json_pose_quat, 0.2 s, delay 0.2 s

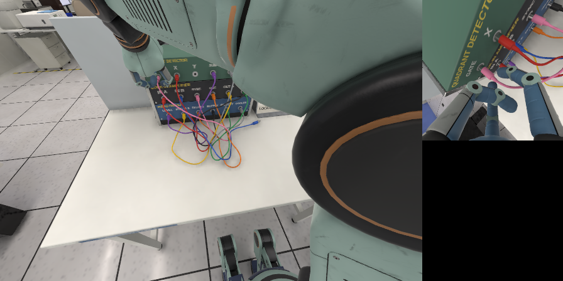R 538 299 1074, 57 0 -82, -82 0 -57, 27, tips 0 28 102, 16 8 146, -16 9 147. Base. Head -9 49. Camera 96 198 1276, 65 -10 -75, -15 -99 0
{"arm": {"position": [0.538, 0.299, 1.074], "rotation": [0.213, -0.674, 0.676, -0.209], "gripper": 0.027, "thumb": [0.000, 0.028, 0.102], "index": [0.016, 0.008, 0.146], "middle": [-0.016, 0.009, 0.147]}, "base": [0.000, 0.000, 0.000], "head": [-0.150, 0.851]}

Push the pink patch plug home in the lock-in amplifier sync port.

{"arm": {"position": [0.521, 0.298, 1.095], "gripper": 0.026, "thumb": [0.000, 0.028, 0.101], "middle": [-0.016, 0.009, 0.146]}, "head": [-0.153, 0.851]}
